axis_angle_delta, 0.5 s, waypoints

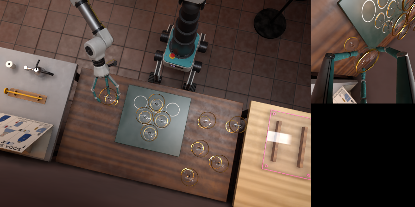R 594 -295 159, 59 28 -76, 69 31 65, 74, tips 0 -26 199, 46 26 200, -44 27 199. Base. Camera 778 32 1517, -16 -5 -99, -28 96 -1

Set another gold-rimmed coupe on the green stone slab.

position: -3.3 9.9 -0.8; rotation: 0.02 0.01 1.00 27.2; gripper: 5.9; thumb: 0.0 0.5 -0.1; index: -1.0 -0.4 -0.1; middle: 1.0 -0.4 -0.1
